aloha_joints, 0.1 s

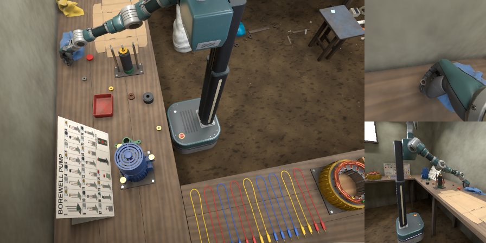R joints 49 15 -21 25 15 -32 50, 752 -288 815, 22 27 -94, 77 -64 0, 5, tips 16 32 124, 16 60 125, 7 44 71, -10 40 63, -21 39 57. Torso joints 814. Base. Camera 348 811 2036, -13 -41 -90, -97 24 3
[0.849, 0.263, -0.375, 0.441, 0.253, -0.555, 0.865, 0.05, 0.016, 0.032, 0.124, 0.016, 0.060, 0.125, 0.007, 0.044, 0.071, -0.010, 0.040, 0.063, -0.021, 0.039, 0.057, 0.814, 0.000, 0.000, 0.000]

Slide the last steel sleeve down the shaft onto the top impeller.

[0.835, 0.272, -0.373, 0.484, 0.249, -0.581, 0.874, 0.00, 0.016, 0.045, 0.120, 0.017, 0.048, 0.121, 0.007, 0.043, 0.069, -0.010, 0.040, 0.061, -0.020, 0.039, 0.054, 0.814, 0.000, 0.000, 0.000]
